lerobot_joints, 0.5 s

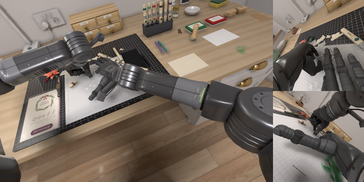R joints 100 -18 -95 65 -130 26 -143, 512 370 -15, 16 41 -90, 34 83 44, 96, tips 122 1 32, 21 111 122, 4 153 102, -18 145 97, -38 124 85. L joints 111 74 -93 111 54 -106 112, 503 475 0, 1 5 -100, -19 -98 -5, 8, tips 17 -31 107, 18 -64 108, 7 -43 74, -10 -40 66, -21 -39 60. Torso joints 91. Camera 235 41 390, 52 34 -79, 40 -91 -13
{"right_j1.pos": 99.9, "right_j2.pos": -18.2, "right_j3.pos": -94.5, "right_j4.pos": 64.7, "right_j5.pos": -129.9, "right_j6.pos": 26.1, "right_j7.pos": -142.7, "right_grip.pos": 100, "right_thumb_x.pos": 121.8, "right_thumb_y.pos": 1.1, "right_thumb_z.pos": 31.6, "right_index_x.pos": 21.4, "right_index_y.pos": 110.7, "right_index_z.pos": 122.2, "right_middle_x.pos": 4.5, "right_middle_y.pos": 153.3, "right_middle_z.pos": 101.6, "right_ring_x.pos": -17.7, "right_ring_y.pos": 145.1, "right_ring_z.pos": 97.5, "right_little_x.pos": -38.0, "right_little_y.pos": 123.6, "right_little_z.pos": 84.6, "left_j1.pos": 111.1, "left_j2.pos": 73.8, "left_j3.pos": -93.0, "left_j4.pos": 111.2, "left_j5.pos": 53.7, "left_j6.pos": -105.8, "left_j7.pos": 111.6, "left_grip.pos": 8, "left_thumb_x.pos": 17.3, "left_thumb_y.pos": -30.8, "left_thumb_z.pos": 106.8, "left_index_x.pos": 17.7, "left_index_y.pos": -63.5, "left_index_z.pos": 108.1, "left_middle_x.pos": 6.6, "left_middle_y.pos": -43.2, "left_middle_z.pos": 73.9, "left_ring_x.pos": -9.7, "left_ring_y.pos": -40.0, "left_ring_z.pos": 66.3, "left_little_x.pos": -21.4, "left_little_y.pos": -39.2, "left_little_z.pos": 59.7, "t1.pos": 91.4}

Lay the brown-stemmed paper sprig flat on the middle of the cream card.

{"right_j1.pos": 100.0, "right_j2.pos": -18.2, "right_j3.pos": -94.6, "right_j4.pos": 64.7, "right_j5.pos": -129.8, "right_j6.pos": 26.1, "right_j7.pos": -142.7, "right_grip.pos": 100, "right_thumb_x.pos": 121.8, "right_thumb_y.pos": 1.0, "right_thumb_z.pos": 31.6, "right_index_x.pos": 21.5, "right_index_y.pos": 110.3, "right_index_z.pos": 122.6, "right_middle_x.pos": 4.5, "right_middle_y.pos": 153.3, "right_middle_z.pos": 101.6, "right_ring_x.pos": -17.9, "right_ring_y.pos": 144.3, "right_ring_z.pos": 98.3, "right_little_x.pos": -38.0, "right_little_y.pos": 123.6, "right_little_z.pos": 84.6, "left_j1.pos": 111.1, "left_j2.pos": 73.8, "left_j3.pos": -93.0, "left_j4.pos": 111.2, "left_j5.pos": 53.7, "left_j6.pos": -105.9, "left_j7.pos": 111.6, "left_grip.pos": 0, "left_thumb_x.pos": 17.3, "left_thumb_y.pos": -35.8, "left_thumb_z.pos": 106.8, "left_index_x.pos": 18.7, "left_index_y.pos": -57.6, "left_index_z.pos": 108.2, "left_middle_x.pos": 6.6, "left_middle_y.pos": -43.3, "left_middle_z.pos": 74.1, "left_ring_x.pos": -9.7, "left_ring_y.pos": -40.0, "left_ring_z.pos": 66.4, "left_little_x.pos": -21.2, "left_little_y.pos": -39.2, "left_little_z.pos": 59.8, "t1.pos": 91.4}
